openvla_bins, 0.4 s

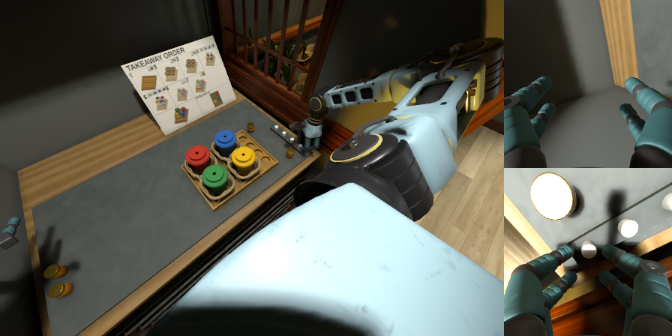R 228 -100 762, 0 54 84, -16 -83 54, 31, tips 19 -23 131, 19 24 131, -19 22 131, -19 -22 131. L -543 84 357, -45 -54 71, -2 80 59, 83, tips 19 50 131, 19 -49 131, -19 -50 131, -19 50 131. Base. Head -45 57. Camera 1475, 0 -54 -84

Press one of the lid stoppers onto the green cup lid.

129 116 110 128 128 128 69 128 128 128 128 128 128 128 128 128 128 128 128 128 128 128 128 128 128 190 128 128 128 128 128 128 128 128 128 128 128 128 128 128 128 128 128
